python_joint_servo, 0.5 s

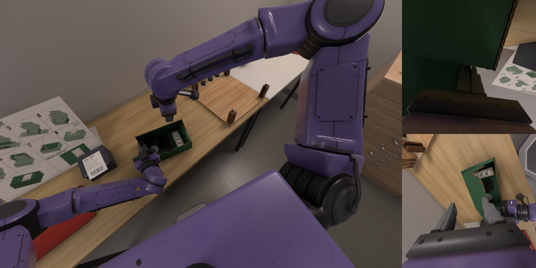R joints 135 28 53 114 -60 -68 15, 500 -83 273, 37 2 -93, -92 18 -36, 60. L joints 67 29 65 112 -164 -113 153, 514 70 106, 98 5 -19, -5 100 -2, 6. Torso joints 772. Base. Camera 111 -31 694, 48 -24 -84, -45 -89 0
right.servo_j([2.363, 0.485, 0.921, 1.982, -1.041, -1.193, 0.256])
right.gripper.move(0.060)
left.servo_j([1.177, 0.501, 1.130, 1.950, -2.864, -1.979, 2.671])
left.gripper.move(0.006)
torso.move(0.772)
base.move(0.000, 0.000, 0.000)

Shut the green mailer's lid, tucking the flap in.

right.servo_j([2.252, 0.328, 1.002, 1.797, -0.949, -1.250, 0.048])
left.servo_j([1.175, 0.497, 1.130, 1.944, -2.864, -1.980, 2.673])
left.gripper.move(0.000)
